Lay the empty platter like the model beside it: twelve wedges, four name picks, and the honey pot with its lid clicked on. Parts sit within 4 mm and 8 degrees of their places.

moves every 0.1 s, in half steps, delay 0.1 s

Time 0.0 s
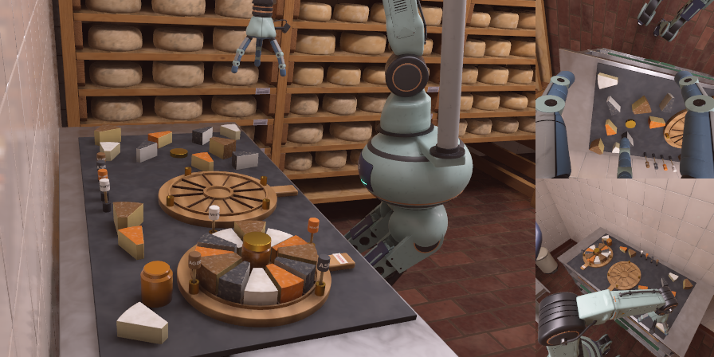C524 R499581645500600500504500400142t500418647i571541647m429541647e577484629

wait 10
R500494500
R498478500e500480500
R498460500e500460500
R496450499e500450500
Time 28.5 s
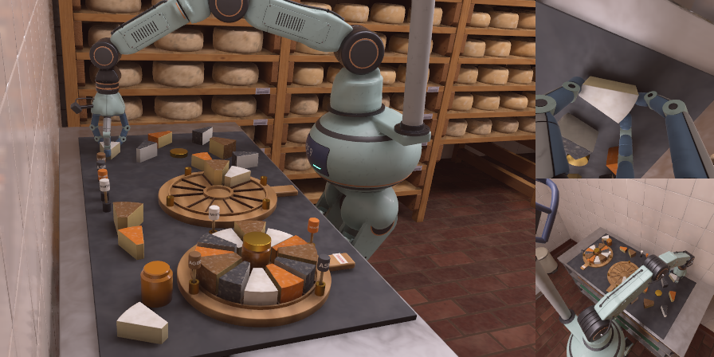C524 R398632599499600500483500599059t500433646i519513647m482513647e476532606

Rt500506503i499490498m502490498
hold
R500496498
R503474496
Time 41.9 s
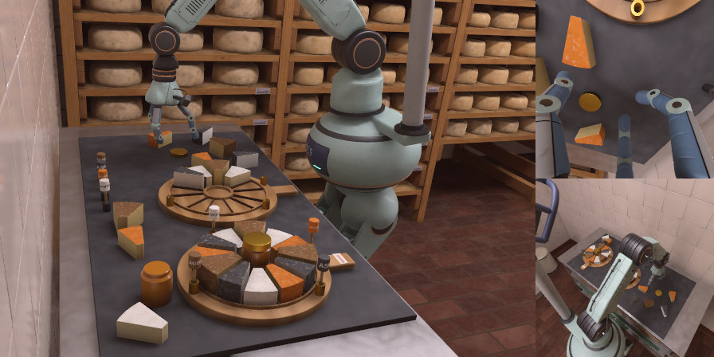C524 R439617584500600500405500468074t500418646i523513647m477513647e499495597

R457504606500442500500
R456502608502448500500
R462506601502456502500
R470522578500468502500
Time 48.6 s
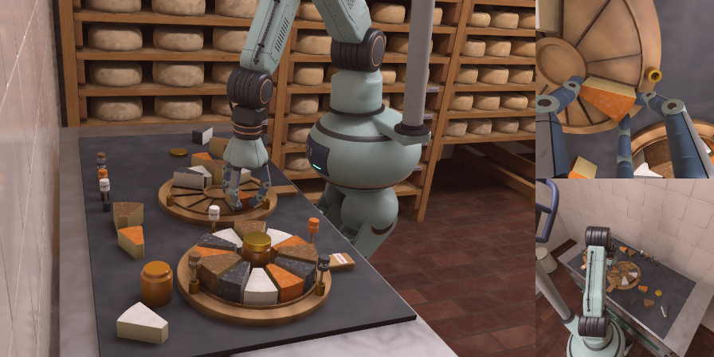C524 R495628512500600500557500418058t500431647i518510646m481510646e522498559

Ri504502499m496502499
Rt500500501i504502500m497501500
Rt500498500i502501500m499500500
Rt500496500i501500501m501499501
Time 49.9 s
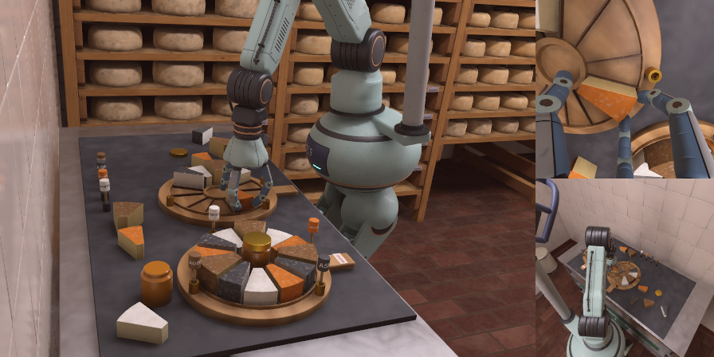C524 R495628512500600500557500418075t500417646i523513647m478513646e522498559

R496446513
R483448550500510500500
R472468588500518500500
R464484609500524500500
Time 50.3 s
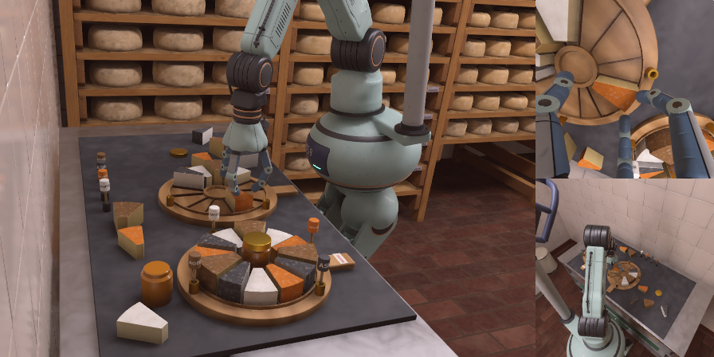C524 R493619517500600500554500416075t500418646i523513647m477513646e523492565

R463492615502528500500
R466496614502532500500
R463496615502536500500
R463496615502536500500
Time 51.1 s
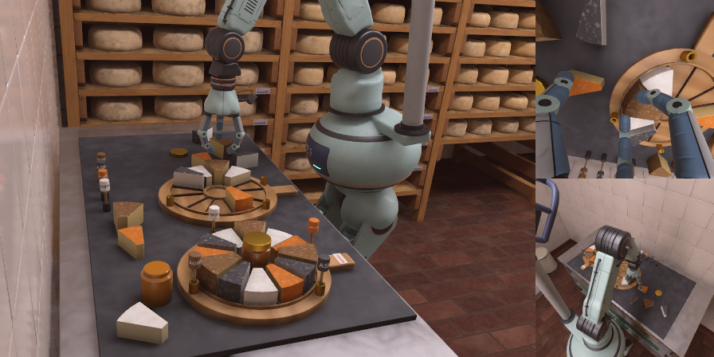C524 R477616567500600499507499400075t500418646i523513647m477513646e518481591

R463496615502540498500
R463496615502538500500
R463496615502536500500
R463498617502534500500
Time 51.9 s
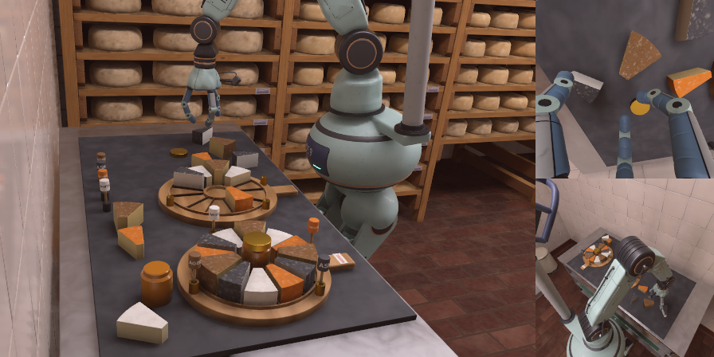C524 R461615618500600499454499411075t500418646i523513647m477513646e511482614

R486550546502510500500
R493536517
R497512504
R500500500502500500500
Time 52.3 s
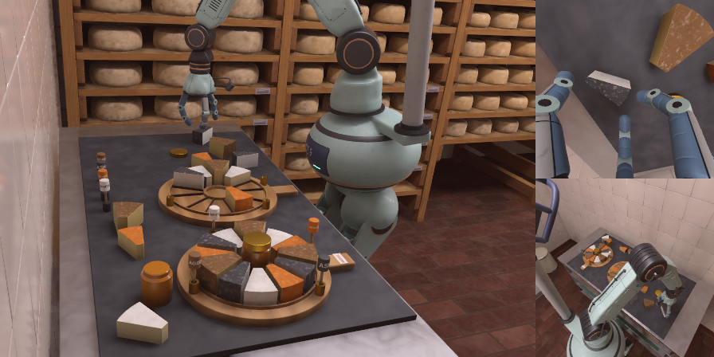C524 R457622629500600499446500416075t500418646i523513647m477513646e504488620

hold
hold
R498522500
R498542500500502500500
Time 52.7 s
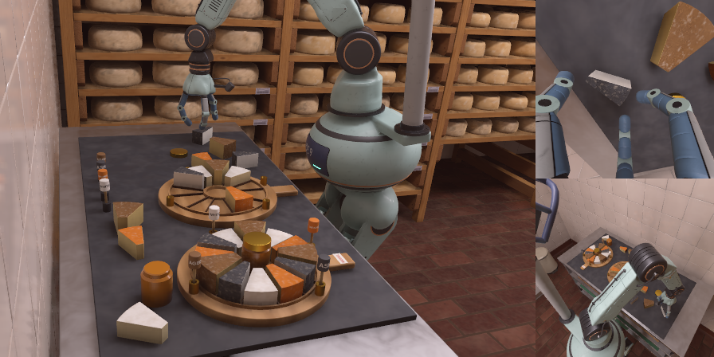C524 R457622629500600500446500416075t500418646i523513647m477513646e504488620

R498544500
R498532500
R500518500
hold
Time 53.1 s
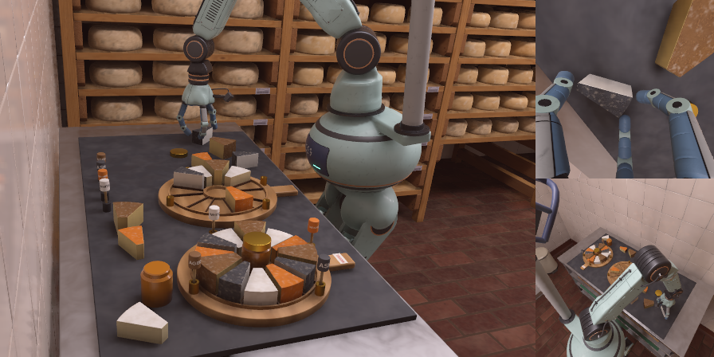C524 R457630629500600500445500417075t500418646i523513647m477513646e498493620

hold
Rt500507501i495497500m504498501
hold
Rt500507501i495497500m505497501
Rt500507501i496498500m504497500
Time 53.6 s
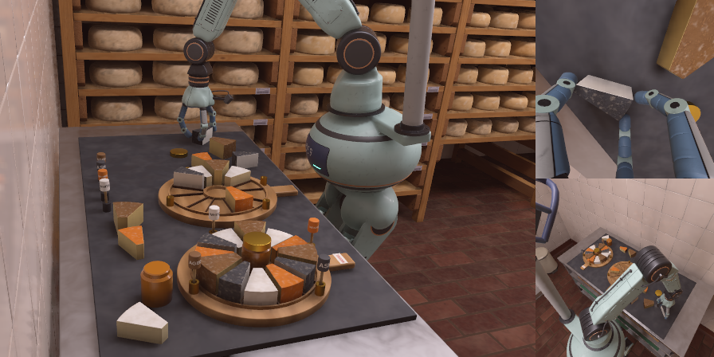C524 R457631629500600500445500416067t500423646i520511647m479512647e498493620

Rt500507500m503498499
Ri496498499m503498498
Rt500506499i495497498m505496497
Ri494495498m507495497
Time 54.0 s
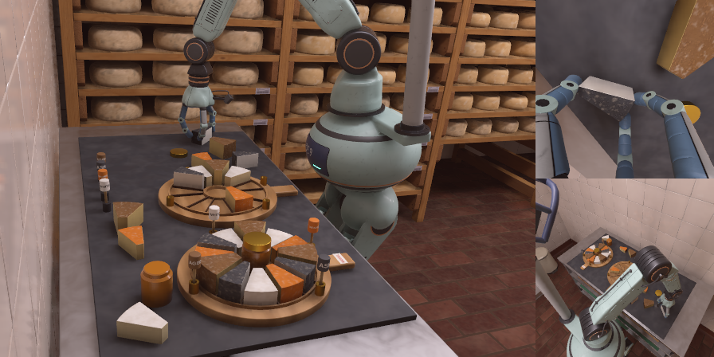C524 R457631629500600500445500416060t500429646i518511647m482511647e498493620

Rt500504501i494494497m507494497
Rt500503503i494494497
Rt500506504i495494497m505494498
hold
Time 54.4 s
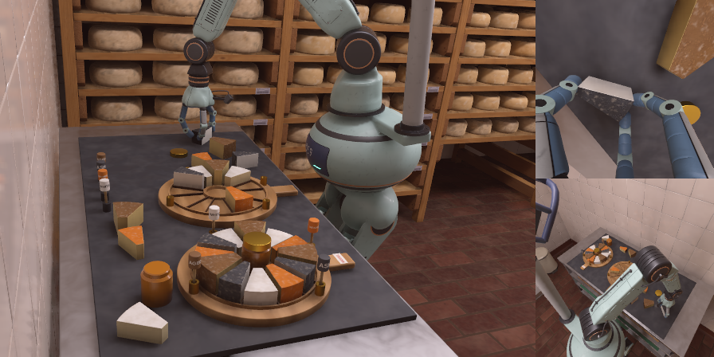C524 R456631629500600500445500416056t500428646i516509647m484509646e498493620

R500494500
R501470496500498500500
R504444489500494500500
R517434460500484500500
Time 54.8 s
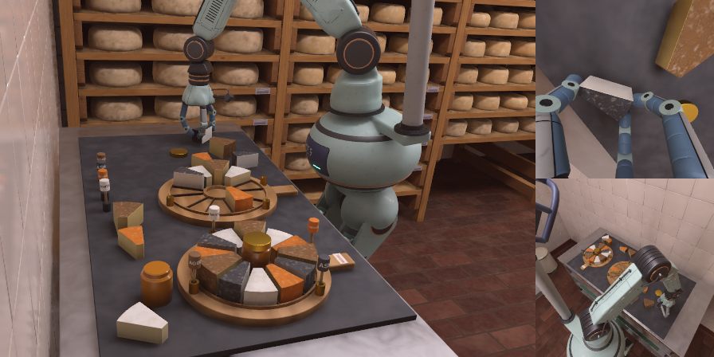C524 R456628629500600500445500416056t500428648i515509647m484509647e500492620

R529436430500472500500
R537456407500464500500
R543480396500460498500
R546490390500454498500
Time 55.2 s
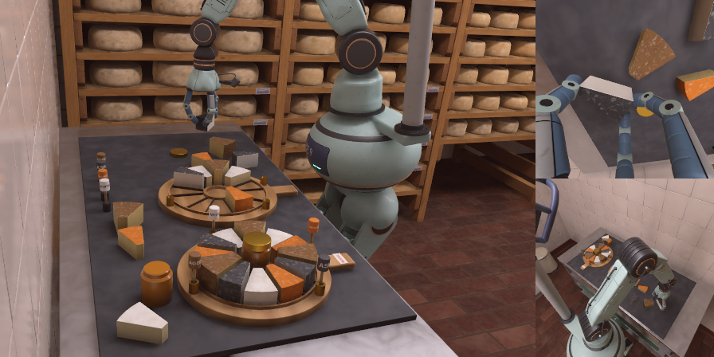C524 R462616615499600500462500407056t500428648i515509647m485509647e511482613

R544492390498452500500
R544492390498450500500
R545492392498448498500
R546490388498444498500
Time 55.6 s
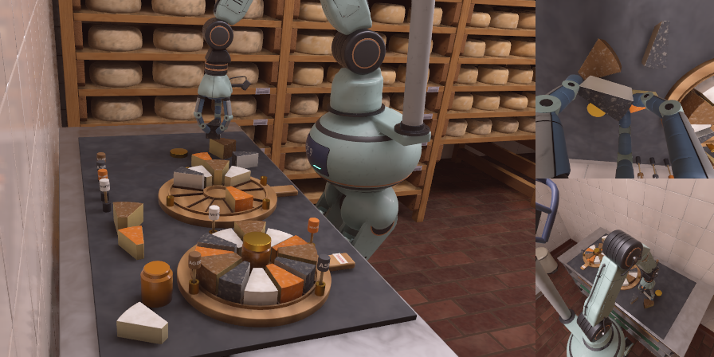C524 R473614592499600501497501400056t500428648i515509647m485509647e518479602

R545490392498444500500
R546490388498444500500
R546492390498446500500
R544492390498446498500
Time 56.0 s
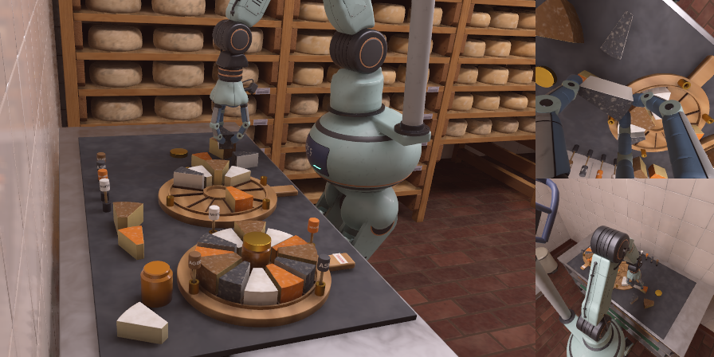C524 R483612568499600501539501408056t500428648i515509647m485509647e524477593

R544492390498448498500
R544492390498454500500
R546492388498456500500
R546494390498460500500
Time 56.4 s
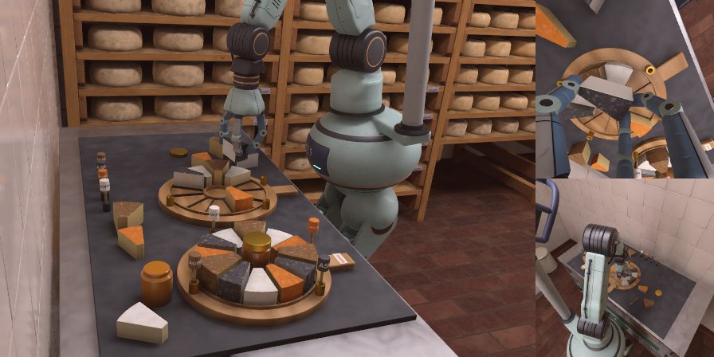C524 R493610544499600501571501430056t500428648i515509647m485509647e528479583

R542502398498466500500
R532526424498476498500
R516546456498488498500
R505534483498496500500
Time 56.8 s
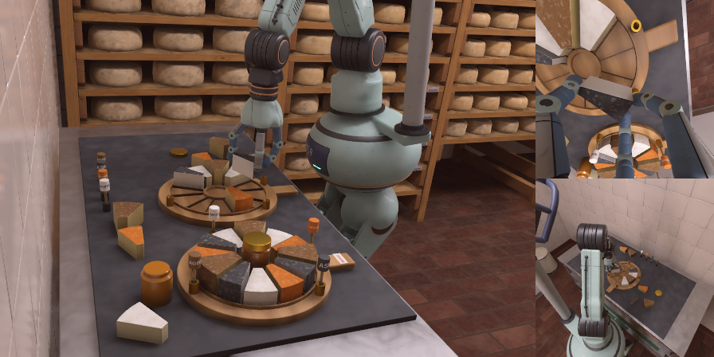C524 R503611523500600500587500450056t500428648i515509647m485509647e530483572

R503512496
hold
R500500500500500500500
R498500500
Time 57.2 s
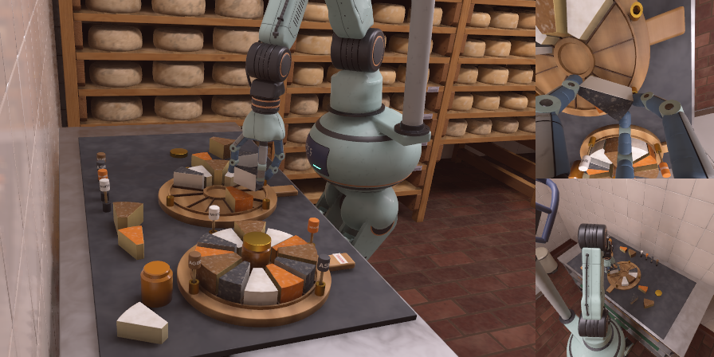C524 R504616520500600500588500452056t500428648i515509647m485509647e529486568

R498504500
R499522504498500502500
R501542504495498503500
R502546502
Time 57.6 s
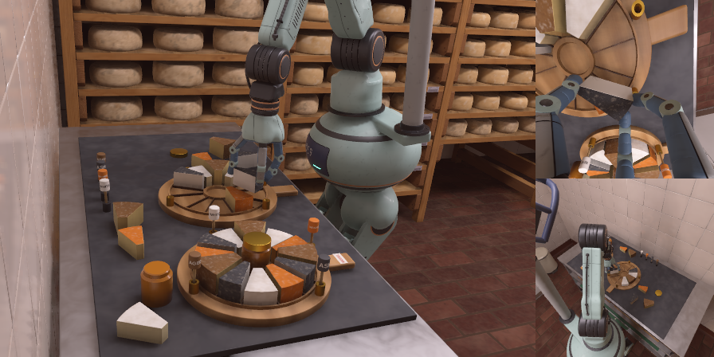C524 R503618520500600499588500452056t500428648i515509647m485509647e528487567

R500540502500500502500
R498526502
R498510502
R498502502
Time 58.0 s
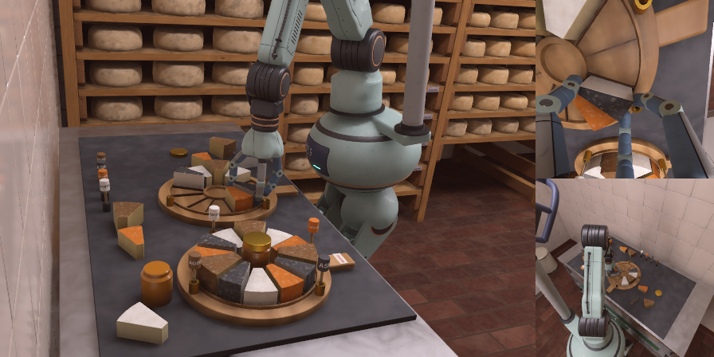C524 R503626521498600498588501452056t500428648i515509647m485509647e526491563

hold
hold
Rt500493499i504503500m496503500
Rt500496499i504502499m496502499
Rt500495499i504502499m496502499
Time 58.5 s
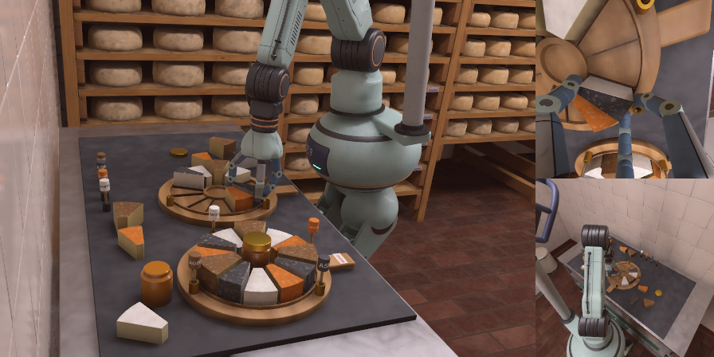C524 R503626521498600498588501452058t500426647i516509646m484509647e526492563

Rt500496499i505503500m495503500
Ri505503501
Rt500497500i503502501
Rt500497500
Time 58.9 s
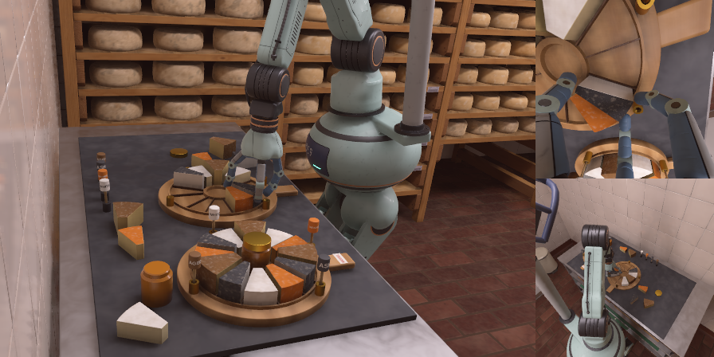C524 R503627521498600498588501452070t500421646i521513646m479513646e526492563

hold
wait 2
R499470504
R495442515
R488450557
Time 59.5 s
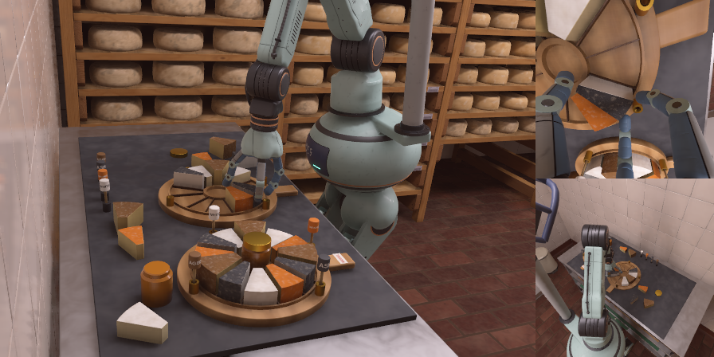C524 R503624521498600498588501452074t500417646i523513646m478513646e526490565

R479472598
R473488617500498498500
R472496621502496498500
R473500619502496498500
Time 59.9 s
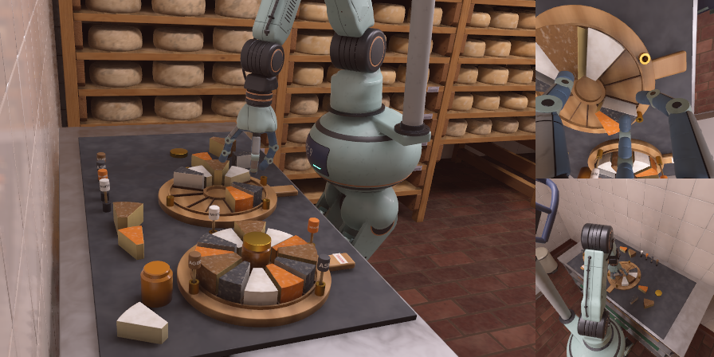C524 R498617540499600498588500453074t500417646i522513646m478513646e527481578

R472500621502496498500
R470498623502496500500
R470500621502496500500
R469500620504500499500
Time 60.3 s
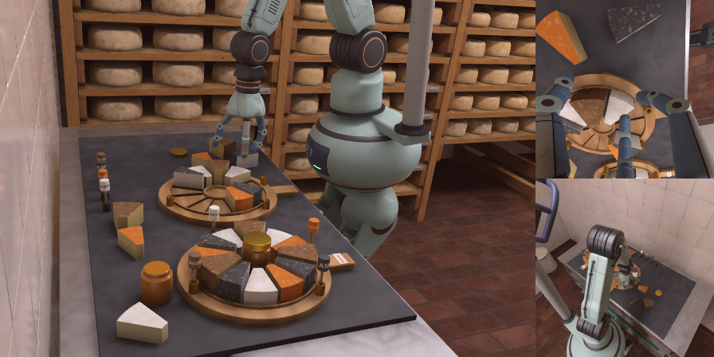C524 R492616566499600498590500456074t500417646i522513646m478513646e525478591

R467500620504504499500
R469500620502508500500
R473504617502512500500
R484520591502512500500
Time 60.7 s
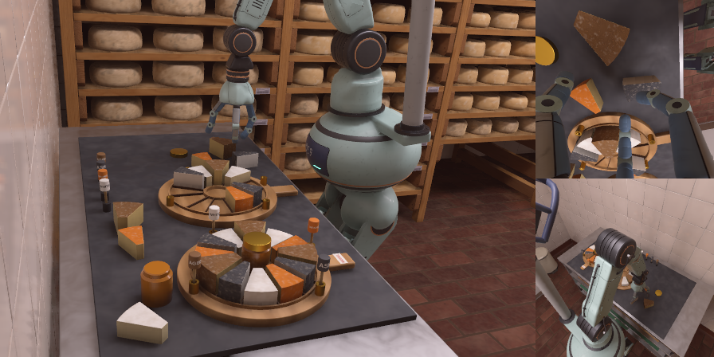C524 R485616592500600499589499454074t500417646i522513646m478513646e522476603

R493534562502510500500
R496526532
hold
R500502500
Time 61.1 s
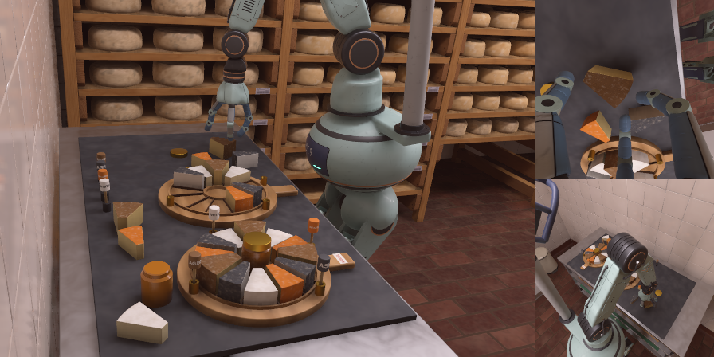C524 R483621606500600499585499448074t500417646i522513646m478513646e516479608

hold
hold
hold
R500520500502502498500
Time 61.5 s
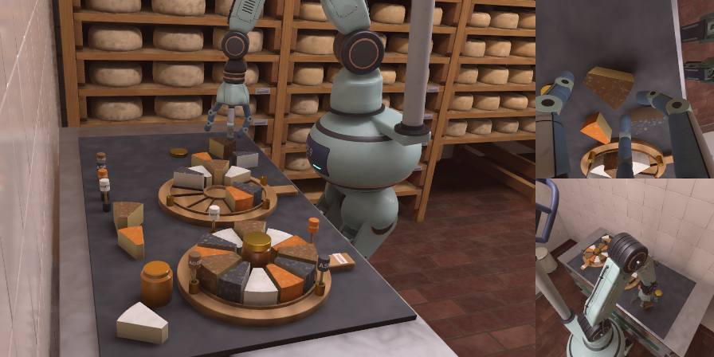C524 R483622607500600499585500448074t500417646i522513646m478513646e516479608

R498540500
R498540500502500500500
R498530500
R500518500
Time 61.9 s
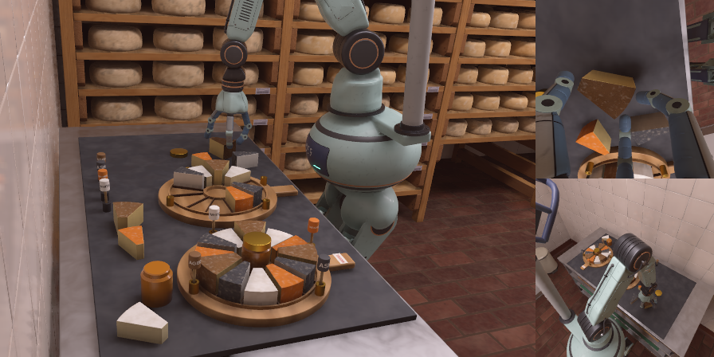C524 R483628607501600501585500447074t500417646i522513646m478513646e510484607

hold
hold
hold
Rt500504500i496497500m504497500
hold
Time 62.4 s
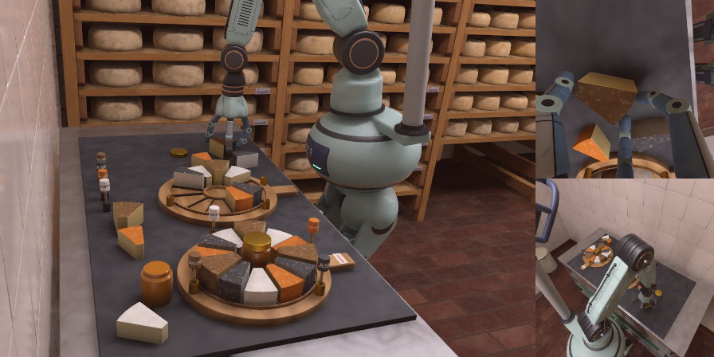C524 R483630607500600501585500447074t500417646i522513646m478513646e508485607

Rt500505500
Rt500507500i498499500
Rt500508500
Rt500509500
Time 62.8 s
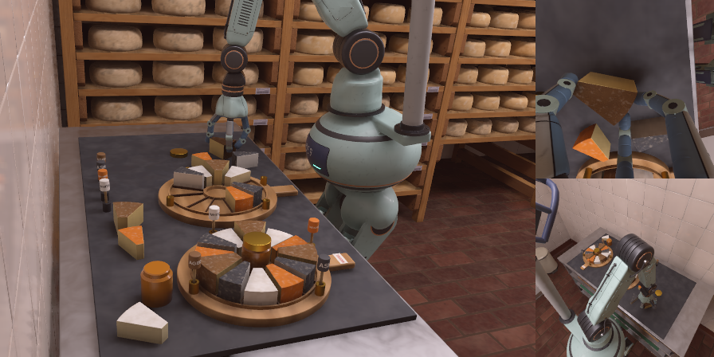C524 R483630607500600501585500447064t500424646i519511647m481511646e508485607

Rt500511501i499499500m501499501
Rt500513501i499498500m502498501
Rt500513501i499496499m502496500
Rt500511502i498494499m503494499
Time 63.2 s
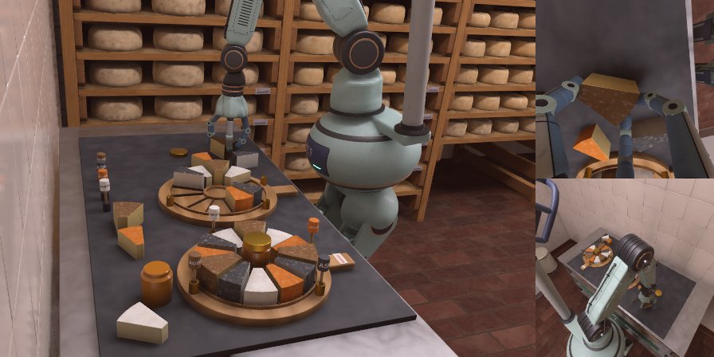C524 R482630607500600501585500447060t500431646i519513647m481513648e508485607

Rt500508503i498491498m503491497
Rt500506503i497490497m501490497
R502496498
R501472496
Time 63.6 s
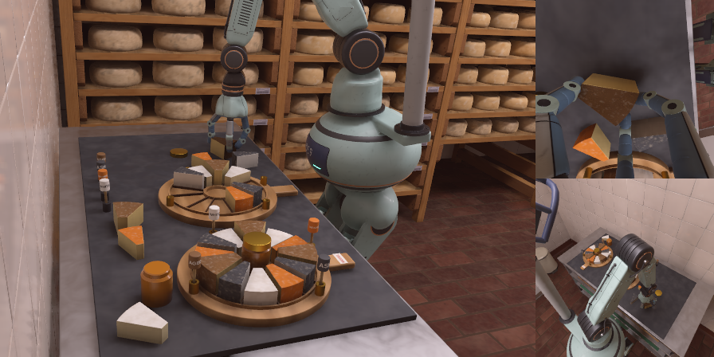C524 R483630607500600501585500447058t500431647i519511647m482511647e508485607

R500448488500498500500
R504438456500488500500
R510442421500480500500
R518456400500474500500
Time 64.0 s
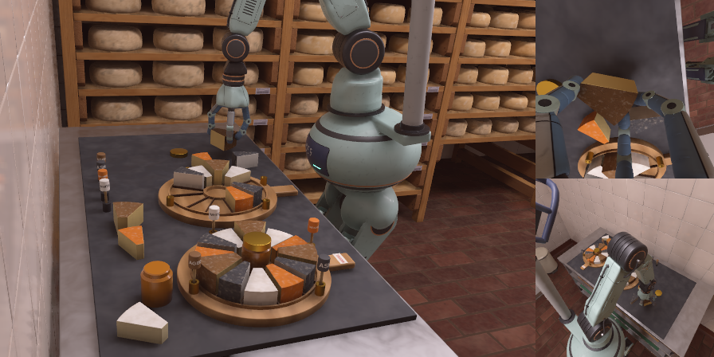C524 R483621602500600501587500450059t500430647i518510647m481509647e517479606

R527470391500472500500
R536474389498472498500
R540474391498474498500
R543476394498474500500
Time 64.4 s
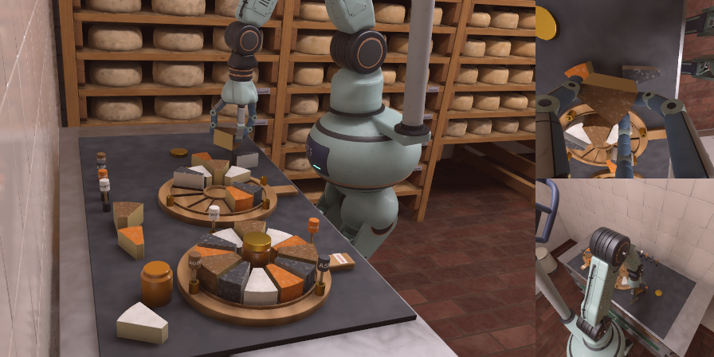C524 R489613579500600502595500469059t500430647i518510647m481509647e526475598

R544476392498474500500
R540474389498476500500
R536476387498478500500
R534488388498480498500
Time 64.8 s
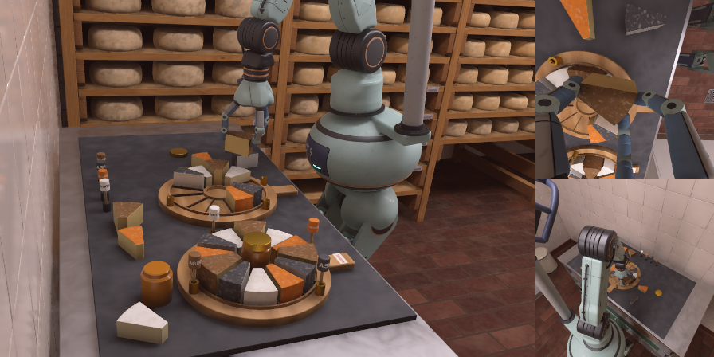C524 R498607556499600502599501488059t500430647i518510647m481509647e533474591

R533504396498480498500
R523532425498486500500
R511552461498494500500
R504538487
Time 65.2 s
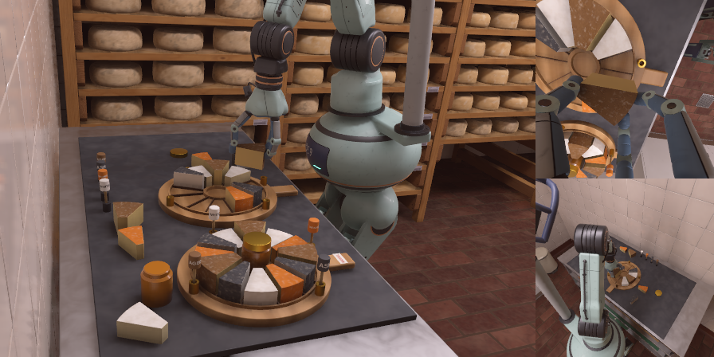C524 R505608535500600502600500501059t500430647i518510647m481509647e533478580

R500514498
hold
hold
R504526503498500500500
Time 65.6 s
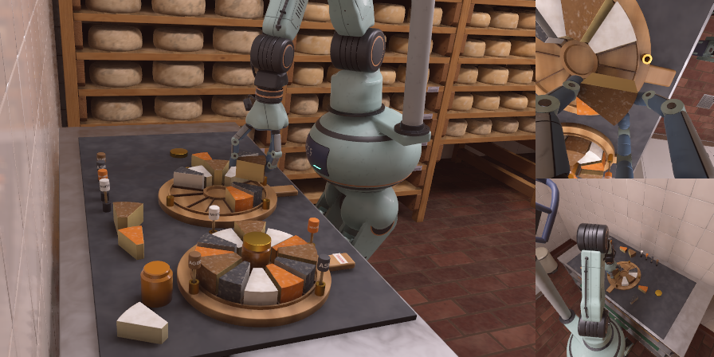C524 R506613533500600501600500502059t500430647i518510647m481509647e531481576

R506552503496500499500
R504554503
R502544502
R500528500
